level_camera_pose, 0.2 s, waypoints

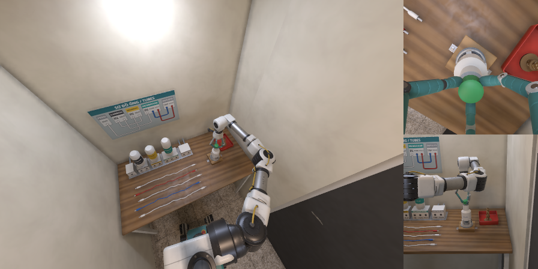R 123 984 635, 0 100 0, 87 0 49, 29, tips 0 -20 198, 18 11 199, -19 11 199. Base. Camera 1211, 0 79 61, 100 0 0
R531746409500600500587500549029t500500500i500500500m500500500 B500500500

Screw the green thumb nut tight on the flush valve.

R531746409500600500600500491014t500524491i468482485m532480485
